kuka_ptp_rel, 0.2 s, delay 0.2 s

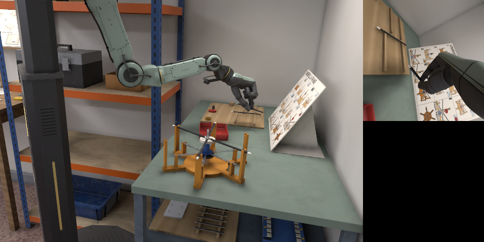R joints 14 12 91 -9 -50 -23, 692 -184 114, 19 -45 -87, 98 9 17, 0, tips 20 47 148, 22 67 150, 8 54 76, -13 52 67. Torso joints 781. Base. Camera -207 -1142 470, 47 82 -32, 87 -49 3

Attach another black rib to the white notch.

PTP_REL {A1 0.10, A2 -1.05, A3 3.21, A4 -8.87, A5 -6.34, A6 10.19}
GRIP(0.5)
